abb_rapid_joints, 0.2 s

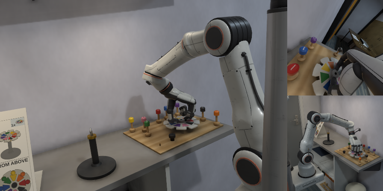R joints 2 12 103 -64 90 87, 552 -154 36, 0 0 -100, -23 -97 0, 14, tips 24 40 155, 25 88 156, 9 62 95, -14 57 84, -30 58 76. Torso joints 375. Base. Camera -257 548 469, 82 -51 -26, -55 -83 -10
MoveAbsJ [2.4,12.5,103.4,-64.1,90.3,87.5], vmax, fine, tool0;
g_MoveTo 13.7;
Set_thumb [24.4,39.6,154.6];
Set_index [25.2,87.7,156.3];
Set_middle [9.0,61.7,95.0];
Set_ring [-14.1,57.5,84.5];
Set_little [-30.3,57.6,76.4];
Set_torso [374.7];
Set_base [0.0,0.0,0.0];

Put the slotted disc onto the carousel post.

MoveAbsJ [2.2,10.4,99.6,-65.9,96.6,81.4], vmax, fine, tool0;
g_MoveTo 0.0;
Set_thumb [24.4,43.6,152.6];
Set_index [26.2,83.6,154.3];
Set_middle [9.0,61.7,91.0];
Set_ring [-13.6,58.0,81.7];
Set_little [-30.2,58.6,73.4];
Set_base [-0.1,0.1,0.0];
